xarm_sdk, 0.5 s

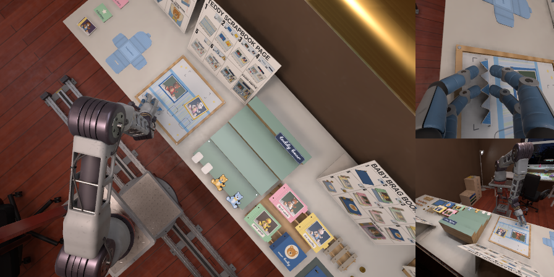R 562 385 40, 35 57 -74, 91 -2 41, 16, tips 18 -16 146, 18 16 147, -18 14 147, -18 -15 147. Base. Camera 620 -13 1192, 3 6 -100, 75 -66 -1
arm.set_servo_cartesian([562.2, 384.8, 40.0, 150.8, -31.9, 105.0])
arm.set_gripper_position(105)
arm.move_thumb(18.4, -16.1, 146.2)
arm.move_index(18.4, 15.5, 147.0)
arm.move_middle(-18.4, 14.3, 146.9)
arm.move_ring(-18.4, -14.7, 146.8)
base.move(0.0, 0.0, 0.0)

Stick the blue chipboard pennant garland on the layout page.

arm.set_servo_cartesian([567.0, 384.6, 30.2, 177.4, -35.2, 90.2])
arm.set_gripper_position(86)
arm.move_thumb(18.4, -14.1, 146.9)
arm.move_index(18.4, 14.5, 146.8)
arm.move_middle(-18.4, 15.0, 147.2)
arm.move_ring(-18.4, -15.2, 146.9)
base.move(0.0, -0.1, 0.0)
